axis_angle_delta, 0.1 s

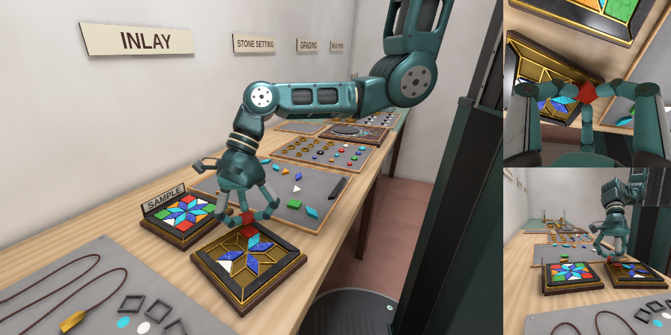R 363 136 42, -6 -3 -100, -54 -84 6, 30, tips 0 -23 136, 21 12 137, -20 12 136. Base. Camera 226 534 352, 27 -87 -41, -96 -27 -5

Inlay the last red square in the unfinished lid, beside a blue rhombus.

position: -1.4 5.3 -0.2; rotation: 0.11 0.16 0.98 7.1; gripper: 1.6; thumb: 0.0 0.5 -0.4; index: -1.1 -0.6 -0.7; middle: 1.0 -0.6 -0.6
base: 0.0 0.0 0.0
